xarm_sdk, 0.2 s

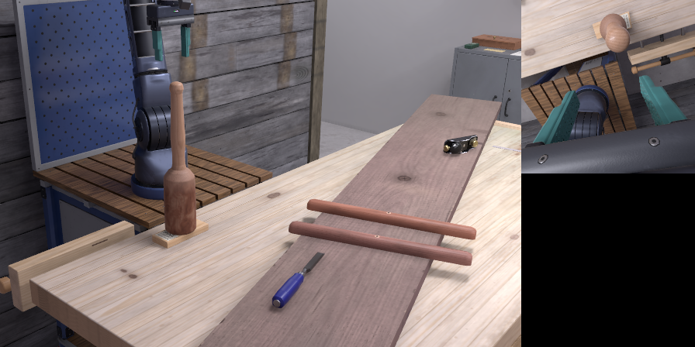R 427 -272 481, 1 0 -100, -7 -100 0, 72. Camera 1632 -1336 777, -61 71 -36, 76 65 2
arm.set_servo_cartesian([427.0, -271.7, 481.4, -179.8, -0.4, -4.2])
arm.set_gripper_position(555)

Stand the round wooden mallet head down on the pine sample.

finish()
